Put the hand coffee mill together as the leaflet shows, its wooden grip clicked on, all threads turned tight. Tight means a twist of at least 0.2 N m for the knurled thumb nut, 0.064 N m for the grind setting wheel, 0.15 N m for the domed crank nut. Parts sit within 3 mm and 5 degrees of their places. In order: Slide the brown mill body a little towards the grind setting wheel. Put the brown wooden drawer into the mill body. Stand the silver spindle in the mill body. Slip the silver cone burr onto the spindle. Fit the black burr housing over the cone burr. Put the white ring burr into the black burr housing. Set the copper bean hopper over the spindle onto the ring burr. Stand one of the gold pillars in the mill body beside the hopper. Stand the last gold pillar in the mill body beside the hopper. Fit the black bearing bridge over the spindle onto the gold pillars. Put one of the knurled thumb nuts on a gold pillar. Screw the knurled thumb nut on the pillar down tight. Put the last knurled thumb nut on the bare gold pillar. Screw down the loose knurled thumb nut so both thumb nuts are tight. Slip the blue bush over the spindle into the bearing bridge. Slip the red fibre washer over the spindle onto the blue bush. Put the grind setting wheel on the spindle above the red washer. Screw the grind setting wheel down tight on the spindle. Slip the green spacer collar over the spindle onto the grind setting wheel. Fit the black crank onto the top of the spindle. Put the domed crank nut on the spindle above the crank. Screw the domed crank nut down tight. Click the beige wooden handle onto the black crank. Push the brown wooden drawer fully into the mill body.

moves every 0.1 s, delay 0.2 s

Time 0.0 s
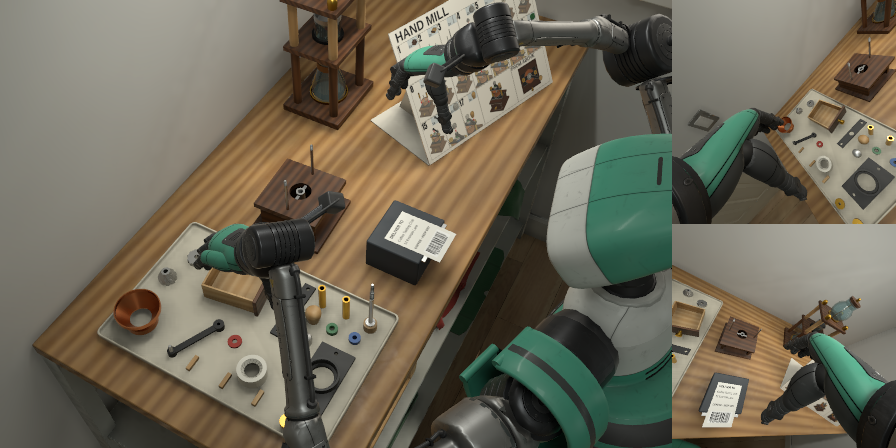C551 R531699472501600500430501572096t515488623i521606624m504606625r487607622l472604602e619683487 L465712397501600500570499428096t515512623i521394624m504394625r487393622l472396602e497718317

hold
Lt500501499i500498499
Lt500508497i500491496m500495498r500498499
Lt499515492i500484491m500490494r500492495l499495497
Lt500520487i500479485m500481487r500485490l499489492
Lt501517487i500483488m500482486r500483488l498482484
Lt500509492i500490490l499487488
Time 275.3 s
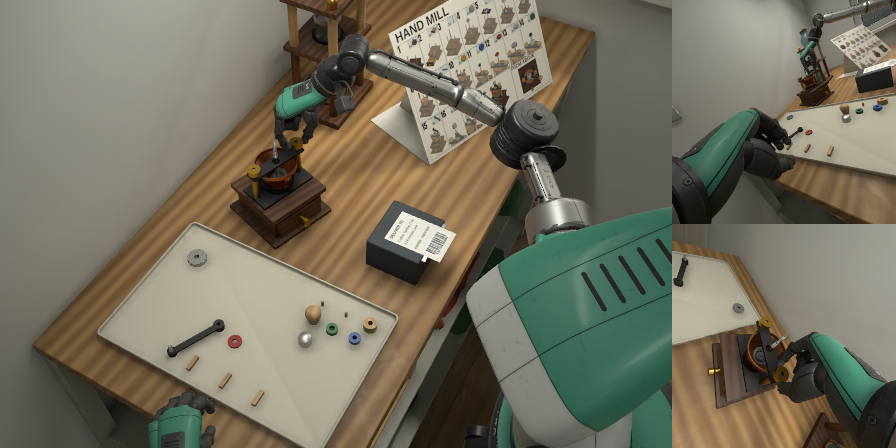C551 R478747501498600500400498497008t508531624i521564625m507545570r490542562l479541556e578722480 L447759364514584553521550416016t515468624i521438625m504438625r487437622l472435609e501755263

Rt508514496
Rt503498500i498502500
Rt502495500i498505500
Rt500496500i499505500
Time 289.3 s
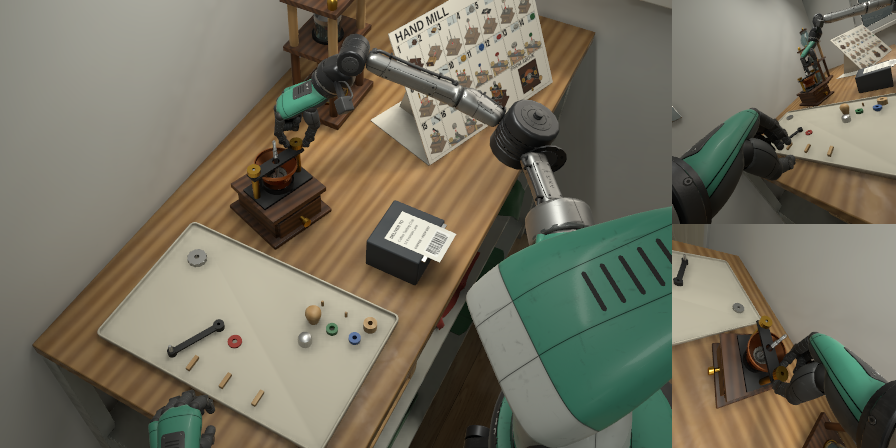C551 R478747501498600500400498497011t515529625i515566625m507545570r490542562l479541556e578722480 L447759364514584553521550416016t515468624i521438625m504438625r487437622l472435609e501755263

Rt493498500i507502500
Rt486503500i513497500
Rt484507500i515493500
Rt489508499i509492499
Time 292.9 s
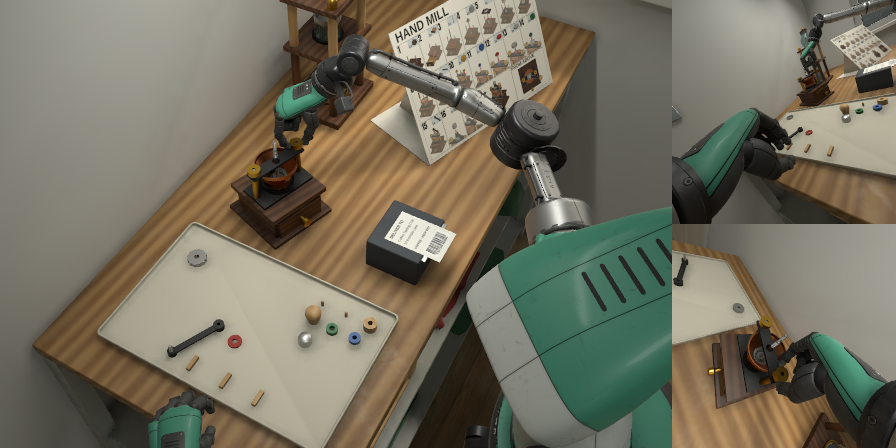C551 R478747501498600500400498497009t512531624i517565625m507545570r490542562l479541556e578722480 L447759364514584553521550416016t515468624i521438625m504438625r487437622l472435609e501755263

Rt503497500i499504500
Rt502496500i499505500
Rt498497500i501504500
Rt491499500i508501500
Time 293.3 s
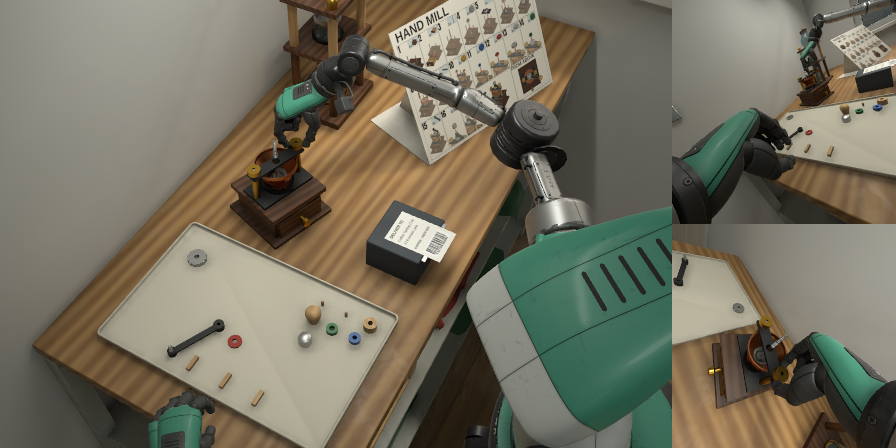C551 R478747501498600500400498497014t516528624i515569625m507545570r490542562l479541556e578722480 L447759364514584553521550416016t515468624i521438625m504438625r487437622l472435609e501755263

Rt485504500i514496500
Rt485507500i515493500
Rt491509499i508492499
Rt501510499i500490498
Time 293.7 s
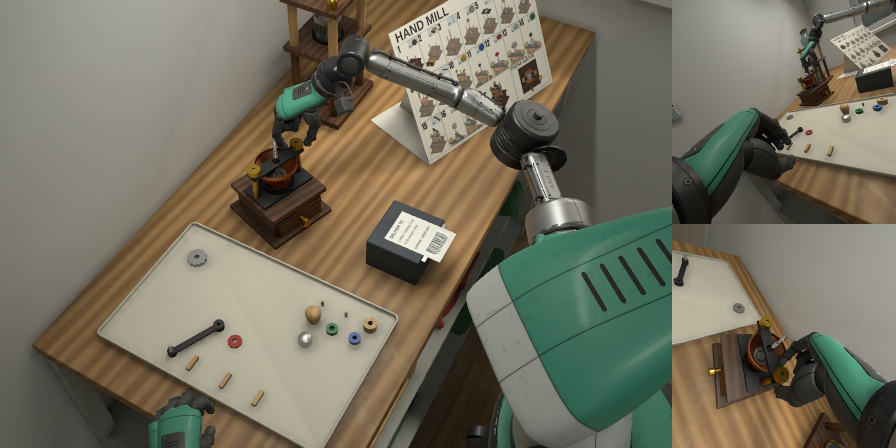C551 R478747501498600500400498497011t502529625i528567626m507545570r490542562l479541556e578722480 L447759364514584553521550416016t515468624i521438625m504438625r487437622l472435609e501755263

Rt508512499i494488497
Rt510512499i493488497
Rt511508499i495493498
Rt511507499i495493498
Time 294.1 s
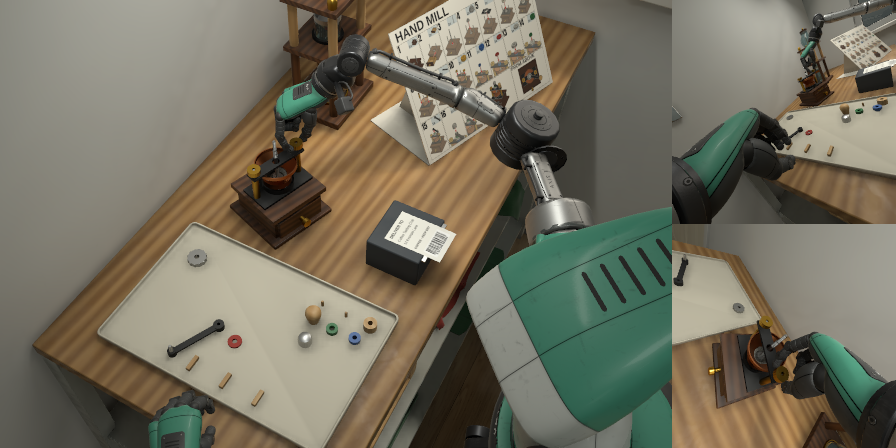C551 R478747501498600500400498497001t501536624i529559624m507545570r490542562l479541556e579722480 L447759364514584553521550416016t515468624i521438625m504438625r487437622l472435609e501755263

Rt512508498i495493497
Rt512509498i494493497
Rt512510497i494492497
Rt512511496i494491496
